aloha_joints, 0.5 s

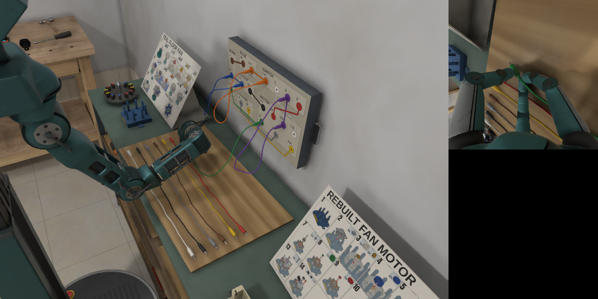R joints -3 24 88 71 -84 115, 538 210 881, 10 57 -82, -15 -80 -58, 10, tips 0 -27 150, 5 3 153, -5 3 153. Torso joints 624. Base. Camera 121 -834 1766, 38 67 -63, 88 -48 2
[-0.051, 0.417, 1.545, 1.246, -1.467, 2.015, 0.07, 0.000, -0.027, 0.150, 0.005, 0.003, 0.153, -0.005, 0.003, 0.153, 0.624, 0.000, 0.000, 0.000]

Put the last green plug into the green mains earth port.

[0.031, 0.368, 1.372, 1.610, -1.419, 1.737, 0.00, 0.000, -0.023, 0.152, 0.000, 0.000, 0.153, -0.001, 0.000, 0.153, 0.624, 0.000, 0.000, 0.000]
